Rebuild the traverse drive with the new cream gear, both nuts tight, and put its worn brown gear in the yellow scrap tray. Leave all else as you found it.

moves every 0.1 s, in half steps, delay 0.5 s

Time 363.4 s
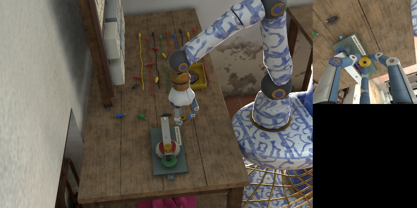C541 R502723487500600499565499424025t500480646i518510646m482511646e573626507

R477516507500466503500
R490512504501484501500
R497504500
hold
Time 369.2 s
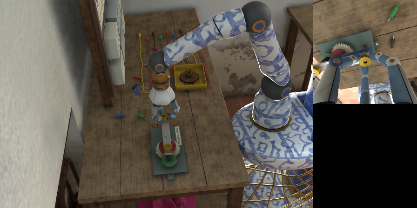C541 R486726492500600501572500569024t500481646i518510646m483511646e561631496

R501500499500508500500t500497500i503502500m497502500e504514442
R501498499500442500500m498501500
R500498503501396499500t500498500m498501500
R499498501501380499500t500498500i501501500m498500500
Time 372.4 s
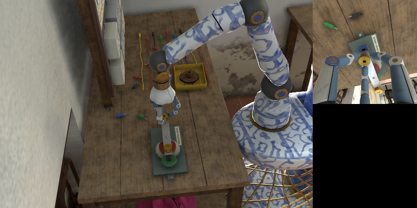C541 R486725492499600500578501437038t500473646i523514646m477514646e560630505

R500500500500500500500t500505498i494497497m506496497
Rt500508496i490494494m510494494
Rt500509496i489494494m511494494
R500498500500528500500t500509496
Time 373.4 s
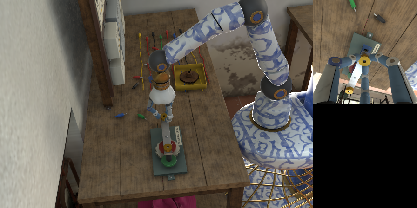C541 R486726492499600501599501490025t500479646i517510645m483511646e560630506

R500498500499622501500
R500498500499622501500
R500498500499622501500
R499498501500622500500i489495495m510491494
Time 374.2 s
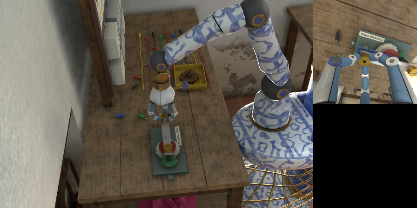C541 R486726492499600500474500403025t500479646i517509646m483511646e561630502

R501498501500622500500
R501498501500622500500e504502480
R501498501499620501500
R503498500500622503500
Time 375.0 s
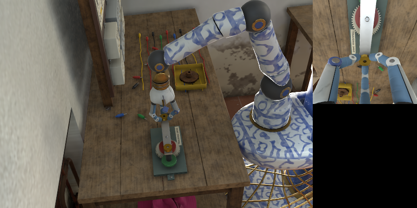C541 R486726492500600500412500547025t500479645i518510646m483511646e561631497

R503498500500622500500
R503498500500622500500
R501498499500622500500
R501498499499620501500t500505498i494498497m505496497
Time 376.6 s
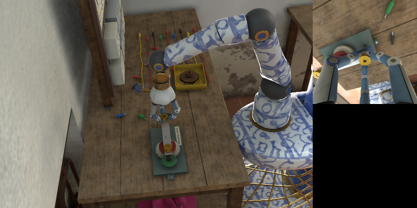C541 R487726492499600500564500577032t500475646i521511646m480512646e562632488

R499500501500378497500
R501500501499380499500
R500500500500380500500
R500498500501380499500
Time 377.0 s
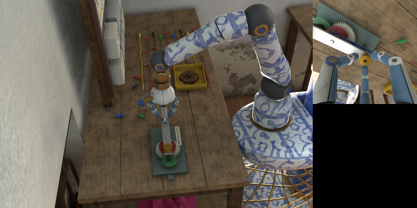C541 R487726492499600501482499598036t500474646i523513646m478513646e562631493

R499498501501382499500
R499500501501380499500
R500500500501380499500
R500500500500380497500
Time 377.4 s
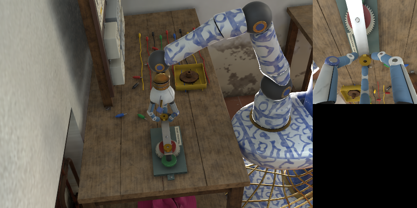C541 R486726492499600501412499548038t500473647i523513646m477514647e562631496

R500500500500378497500
R500500500500380500500
R500500500500380500500
R501500501501380499500
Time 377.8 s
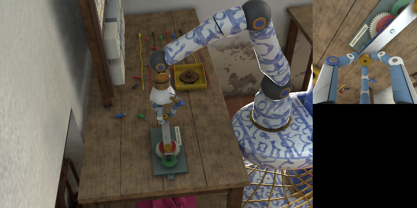C541 R486726492499600501408499462038t500473647i523513646m477514647e561630499

R500500500501382499500
R500498500501380499500
R500498500501380499500
R500500500500380500500t500505500i496498500m505497500
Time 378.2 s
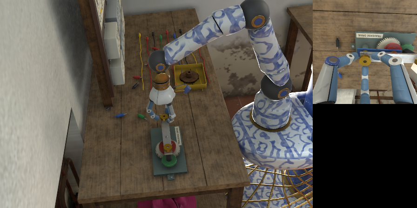C541 R486726492499600501471500404038t500473647i523513646m477514647e561630501

R500500500500380500500
R500500500501408499500t500505500i496498500m505497500
R500500500501454499500t500505500i496498500m504498500
R500500500500488500500t500502499i498499499m503498498
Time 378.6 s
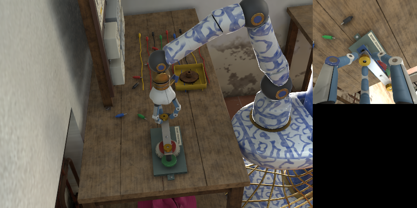C541 R486726492499600501556501417038t500473647i523513646m477514647e560630504

Rt500505498i494496497m508495496
Rt500507497i492495496m511494495
R500500500500526500500t500507497m510495495
R501498501499574501500m509495496e502500487
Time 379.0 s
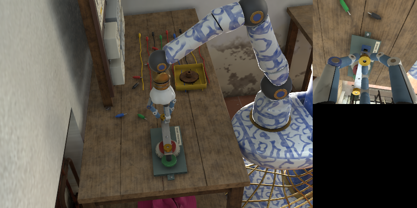C541 R486726492499600501599501484029t500477647i520512646m481511647e560630506

R501498501499608501500
R501498501499620501500i492496496m509494495
R501500501500622500500t500508497i490496496m511493495
R503498500500622500500t500509496i489495495m512492494
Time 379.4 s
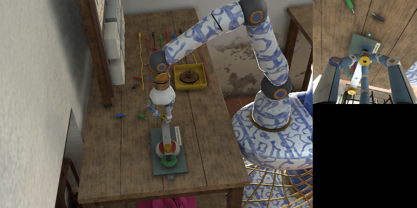C541 R486726492499600501599501489025t500479646i518510646m482510646e560630506

R503498500499622501500i489494495m513492493
R503498500499622501500
R503498500499622501500t500509496i490494495
R503498500500620500500
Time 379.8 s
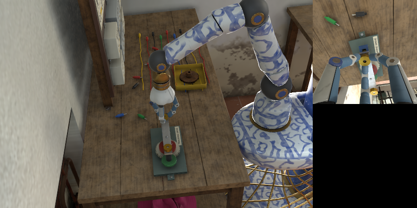C541 R486726492499600500571501429025t500479646i518510646m483510646e561630504

R503498500500622500500
R503498500499622501500
R503498500499620501500
R501498499499620501500
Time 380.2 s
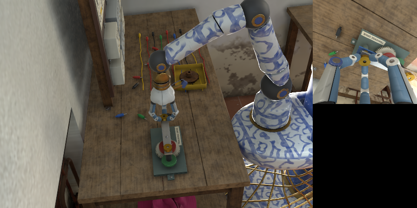C541 R486726492499600501488500401024t500480646i517510645m482510646e561630502

R501498499499620501500
R501498499499620501500e502502482
R501498499499622501500
R501498499500622500500
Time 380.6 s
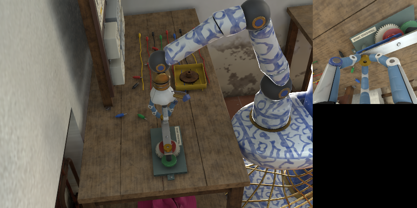C541 R486726492499600501416500446024t500480646i517511645m482511646e561630500

R501498499499620501500i488494494m513490493
R501498499499620501500
R500498500499620501500
R500498500500622500500
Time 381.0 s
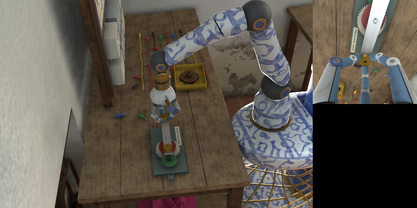C541 R486726492499600501405499531024t500481645i518511646m483511646e562631497

R500498500499622501500
R500498500499622501500
R500498500500622500500e503506473
R500498500500622500500
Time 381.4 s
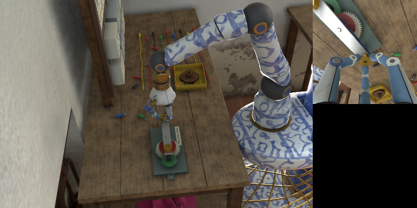C541 R486726492499600501465499594024t500481646i518511646m483511646e562631494

R500498500499618501500t500504498i494497497m506495497
R501498501499620501500t500501500i500500501m501500500e503508465
R501498501500568500500t500499500i501501500m499501500e502512460
R501498499503472500500t500499500i502501500m499501500
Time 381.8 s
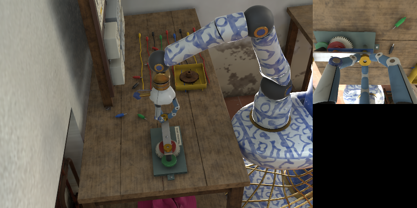C541 R486726492499600500551500586024t500480646i518510645m483510646e562632490

R503500500501404499500t500498499i502502499m498501499
R501500501501382499500t500498500m498501500
R500500500501378499500t500498500i502501500m497501500
R500498500500380500500t500498500m497502500
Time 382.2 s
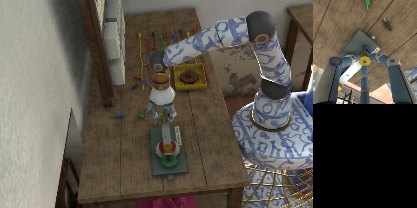C541 R486726492499600500599501515026t500479646i518510646m482510646e562634484

R500498500500380500500t500498500i502501501m497502500
R500500500501378499500t500498500
R500500500501380499500
R500500500500378497500
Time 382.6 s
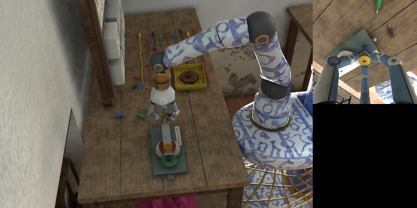C541 R486726492499600501581500559031t500476646i520512645m481512646e562633485

R500498500499380499500i501501500m499500500
R500500500500380500500
R501500501501380499500
R500500500501378499500
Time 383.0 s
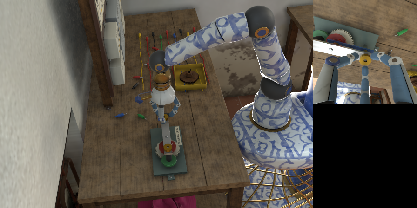C541 R487726492499600501506499600036t500474646i522513646m478514646e562632491

R497498500501378499500
R500498500501378499500
R500500500500378497500
R500500500500380497500
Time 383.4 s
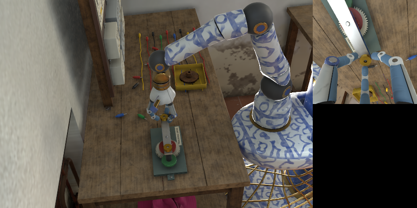C541 R487726492499600501426499567038t500473646i523513646m477514646e562631495

R499500501500380500500
R501500501500380500500
R501500501501380499500
R500500500501380499500
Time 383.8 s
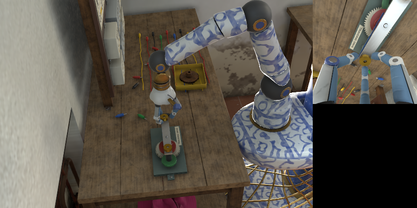C541 R486726492499600501401499483038t500473646i523514646m476514646e562631498

R500500500501378499500
R500500500501378499500
R500500500501378499500
R500500500501380499500
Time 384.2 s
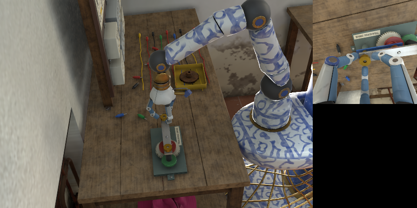C541 R486726492499600500451500413038t500473646i523514646m476514646e561630500

R500498500501382499500t500504500i497498500m503498500
R500498500501380499500
R500500500499404499500i497498500m503498500
R500500500499452499500t500504500i496498500m504498500
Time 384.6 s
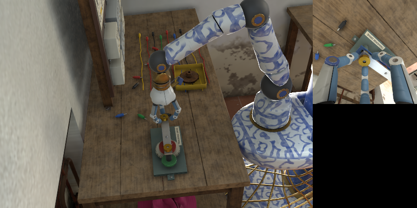C541 R486726492499600501537501407038t500473646i523514646m476514646e561630503

R500500500500488500500t500501500
Rt500499500i496498500m504498500
Rt500502499i498499499m502499499
R500500500500528500500t500509497i492495496m508495496
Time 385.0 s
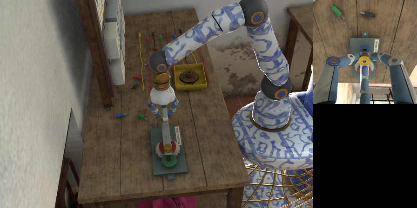C541 R486726492499600501595501470034t500476646i522513646m478513646e560630505

R500500500499574501500t500515494i485491492m515491492e503500486
R500500500499608501500t500516493i482490490m518489490
R503498500500620500500
R503498500500622500500m516489490
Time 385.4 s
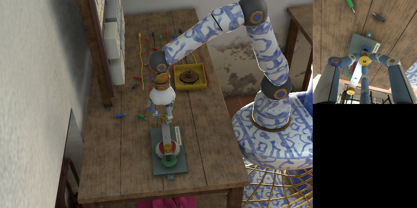C541 R486726492499600501600501491028t500477647i519511646m481511646e560630506

R501500499499622501500
R501498499499620501500m516489490
R501498499500620500500
R501498499500622500500
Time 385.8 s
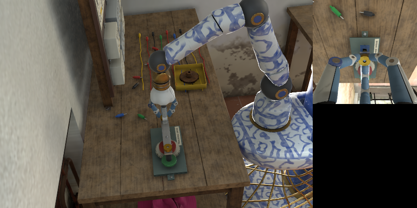C541 R486726492499600500585501447024t500479646i517509646m484511646e561630504

R503498500499622501500
R503498500499624501500
R501498499499622501500
R500498500499622501500i483491491m517487490
